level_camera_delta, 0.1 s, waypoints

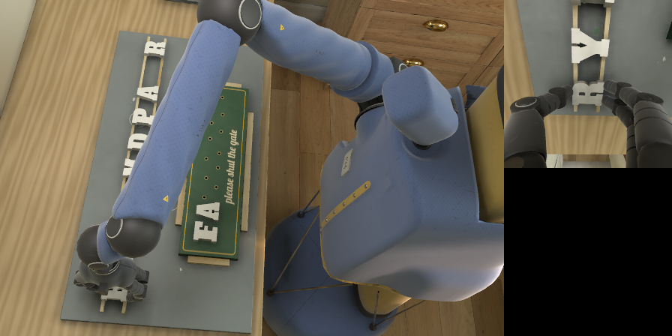R -139 1225 330, 2 100 0, 100 -2 -6, 50, tips 0 -37 177, 15 35 179, -15 36 179. Base. Camera 1268, 12 88 46, 99 -13 0

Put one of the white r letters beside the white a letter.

R500500500501499500484t500510497i500493498m500493498 B500500500
